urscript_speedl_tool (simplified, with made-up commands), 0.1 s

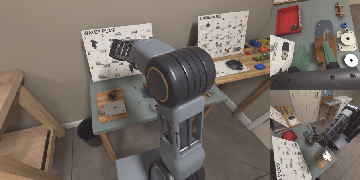R 81 394 520, 76 57 30, 36 0 -93, 36. Base. Head -14 49. Camera 590, 0 75 66, 100 0 0

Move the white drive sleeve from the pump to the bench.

speedl(in_tool([-0.108, 0.050, 0.071, -0.17, 0.22, 0.15]), a=5)
rq_move(158)
set_base([0.000, 0.000, 0.00])
set_head([0.00, 0.00])
